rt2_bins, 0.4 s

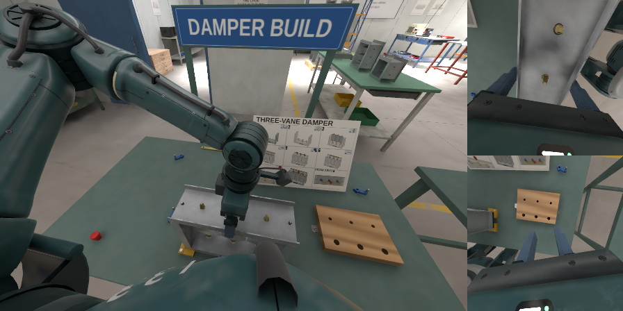R 335 -421 322, 28 10 -96, 34 -94 0, 35. L 303 52 215, 0 9 -100, -100 0 0, 99. Base. Head 11 42. Camera 112 16 573, 73 14 -67, 19 -98 0

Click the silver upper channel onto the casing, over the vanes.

0 128 128 128 128 128 128 173 129 128 126 128 128 128 0 128 128 128 128 128
